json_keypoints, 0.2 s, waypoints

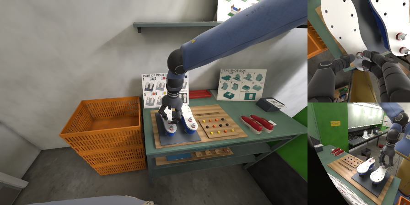R 563 94 159, 0 -1 -100, -1 -100 1, 20, tips 0 -22 176, 15 20 178, -15 20 178. Base. Camera 136 29 638, 72 29 -64, 37 -93 0
{"arm": {"points": [563.2, 94.9, 279.4, 563.4, 114.2, 159.3, 563.1, 74.2, 159.6], "thumb": [0.0, -22.2, 176.2], "index": [15.2, 20.1, 178.2], "middle": [-15.2, 20.4, 178.1]}, "base": [0.0, 0.0, 0.000]}

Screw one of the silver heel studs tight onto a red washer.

{"arm": {"points": [562.4, 93.2, 279.5, 553.9, 111.8, 159.5, 570.2, 75.2, 159.4], "thumb": [0.0, -22.2, 176.1], "index": [15.2, 20.0, 178.3], "middle": [-15.2, 20.1, 178.0]}}
